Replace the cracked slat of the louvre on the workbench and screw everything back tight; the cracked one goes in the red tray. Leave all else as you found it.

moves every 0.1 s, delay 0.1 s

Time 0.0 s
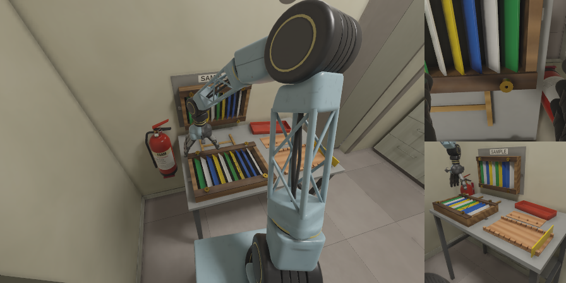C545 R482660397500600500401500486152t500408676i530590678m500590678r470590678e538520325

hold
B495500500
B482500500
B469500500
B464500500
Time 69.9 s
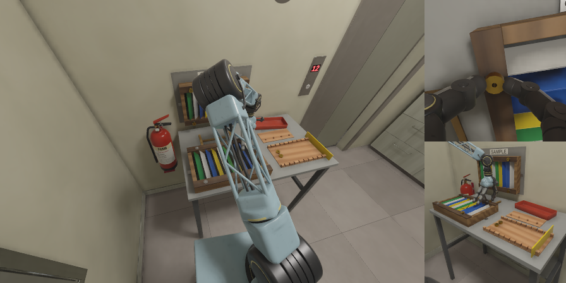C545 R551678439500600500528500404019t500477675i530614666m500519677r470613666e502550353

R500499500501453500500t500528487i500494505r500494505
R499499500500469500500i500497502r500498501
Rr500501499
Ri500498501r500499501
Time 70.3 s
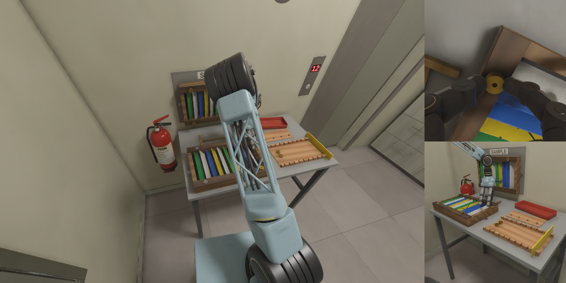C545 R551678440500600500561500420018t500478675i530609670m500519677r470608670e508546352

Ri500497502r500495503
hold
Rt500515495i500499500m500476490r500499501
R500498500t500499500i500501499m500499500r500504498
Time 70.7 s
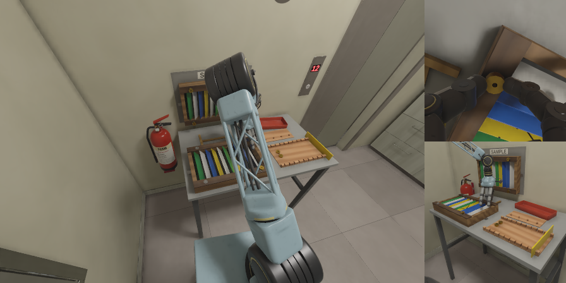C545 R551678440500600500560500420019t500477675i530606671m500519677r470604672e508546352

Rm500501500
hold
R501498497500500500500t500500499r500501499
R505498493t500499499m500499499r500502498
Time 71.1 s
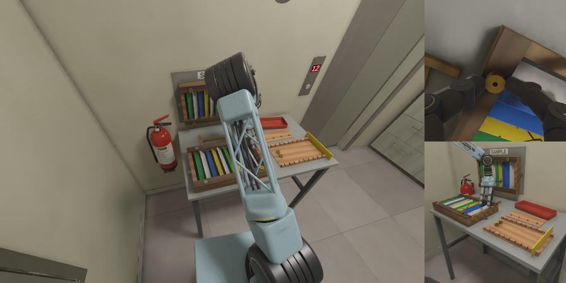C545 R551678439500600500560500420024t500475675i530607670m500522678r470607671e508546351

R503497488500502500500t500495500i500502499m500504500r500504497
R496499482500506500500t500494500i500509494m500507500r500506496
R492499478500510500500t500497500i500513491r500515489e487492486
R495499476500511500500m500504500r500512491
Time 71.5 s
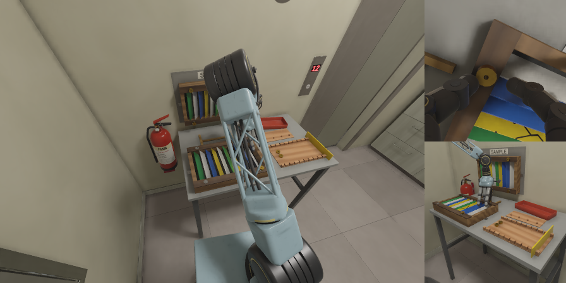C545 R550677433500600500555500416037t500466676i530615666m500526678r470610669e506543348

R504500480500511500500i500507494r500508494
R513501484499511500500i500505496r500505496
R519500492499511500500i500505496r500505496
R522500501500511500500t500501500r500505496
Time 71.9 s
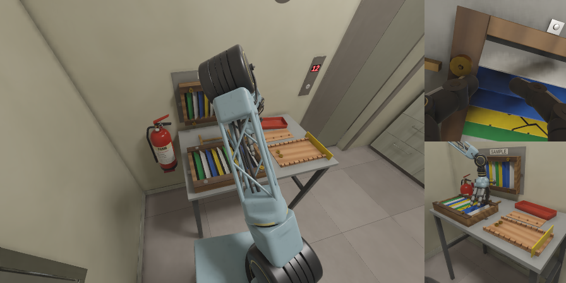C545 R553677427500600500542500409036t500469675i530620661m500528678r470617664e506541345

R521500511500512500500i500504496r500505496
R514500517500512500500r500505496
R503500521500511500500t500497501i500502498r500505495
R494500520500511500500
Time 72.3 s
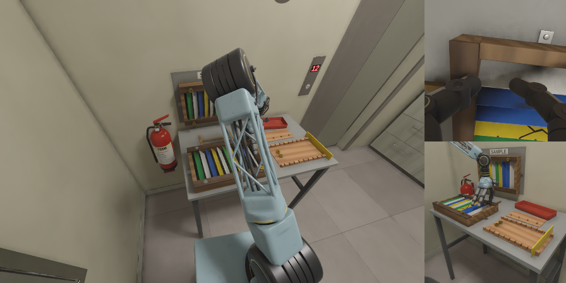C545 R559677432500600500527500404035t500470675i530624658m500528678r470622659e506545350

R486500516500511500500
R478500510500510500500t500497501
R474500503500510500500
R473500495500510500500
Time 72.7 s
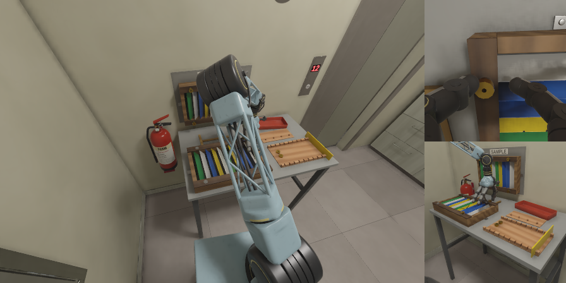C545 R550677437500600500510500401039t500465676i530625657m500528678r470625657e501548351

R477500488500511500500
R485500483500510500500t500502500
R495500480500510500500
R504499480500510500500
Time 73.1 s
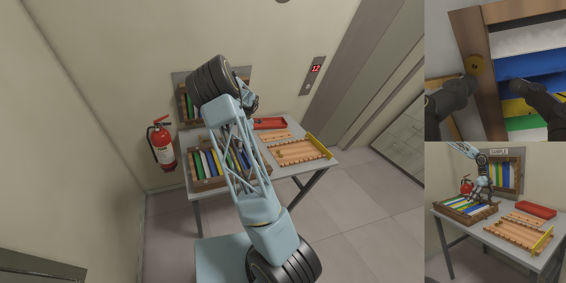C545 R545677431500600501498501400039t500466677i530625657m500528678r470625657e496546346

R512499483499511500500t500503499
R520500490499511500500
R524500500500512500500
R520500508500511500500
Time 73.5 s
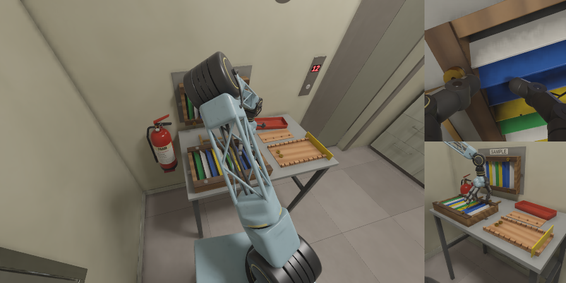C545 R550676427500600500483500402035t500470675i530625657m500528678r470625657e496545345

R513500515500511500500
R506500521500511500500t500497501
R496500521500511500500
R486500519500510500500t500497501
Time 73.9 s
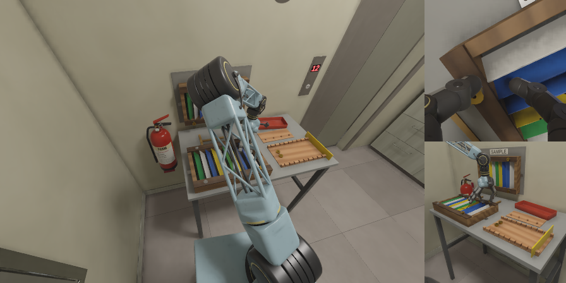C545 R553676433500600500468500405035t500470675i530625657m500528678r470625657e496550350

R485501517500508500500t500497501
R493504514
R500505510
Rt500501500
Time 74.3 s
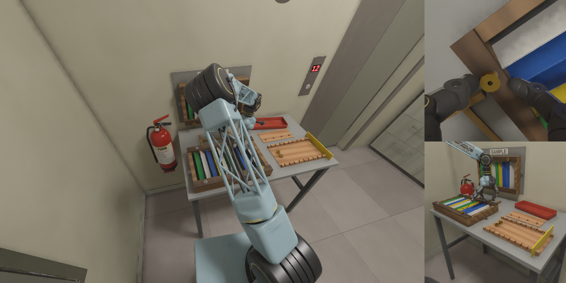C545 R551678439500600500461500408038t500467676i530625657m500528678r470625657e494554353

R501500501t500502500
hold
hold
R498498496
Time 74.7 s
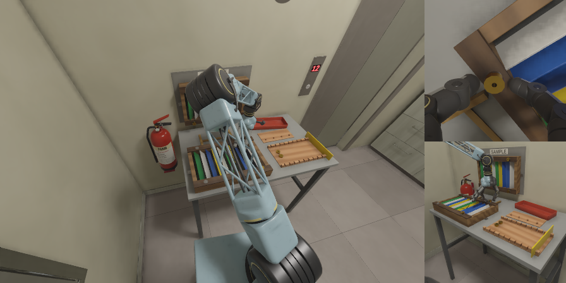C545 R551678439500600500461500408036t500469676i530625657m500528678r470625657e495554353

R495497492
R487497493
R480499496
R477500492t500503499
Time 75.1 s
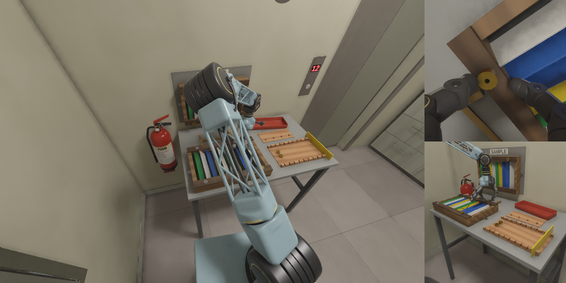C545 R546677437500600500461500408039t500466677i530625657m500528678r470625657e492553350

R482500484t500504499e485495487
R494499478t500505498e490491486
R504499477e497489488
R516499480t500504499e505490493
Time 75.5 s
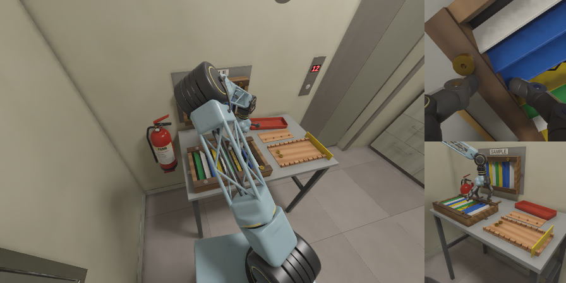C545 R543677430500600501461500408035t500470675i530625657m500528678r470625657e489549345

R523500487e509494500
R525500498t500500501e512499507
R523500508t500498501e512504512
R516500516e509509514
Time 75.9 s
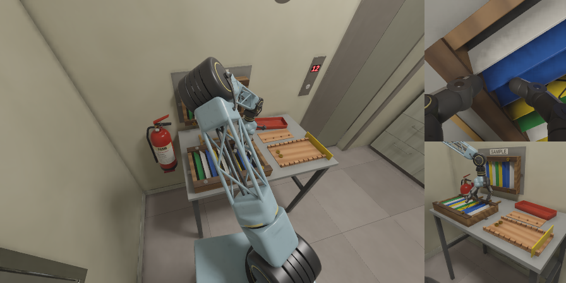C545 R551677428500600500461500408032t500473675i530625657m500528678r470625657e493549347

R507500521t500496501e505511513
R494500521e499511509
R485500518e494509505
R477500512t500497500e490505499
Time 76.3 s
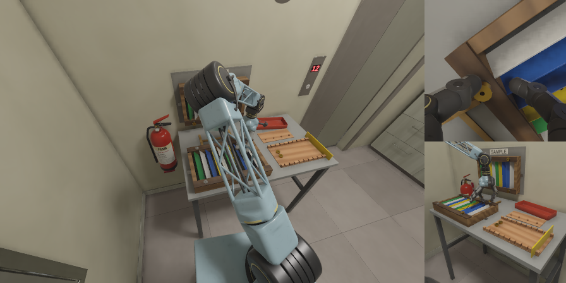C545 R551676436500600500461500408037t500468676i530625657m500528678r470625657e493553351

R473501504500500500500e488502494
R477501493t500501500
R483500485t500503500
R494499479
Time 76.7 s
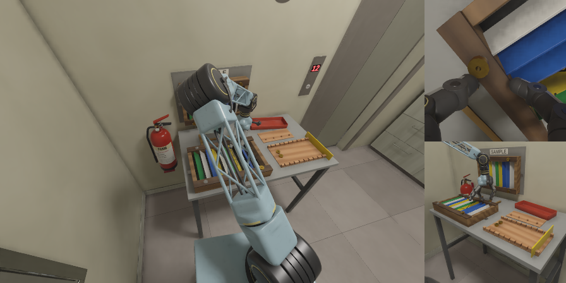C545 R543676435500600500461500408039t500466676i530625657m500528678r470625657e489552348

R504500477t500504499
R515500480
R525500486t500502500
R527500497
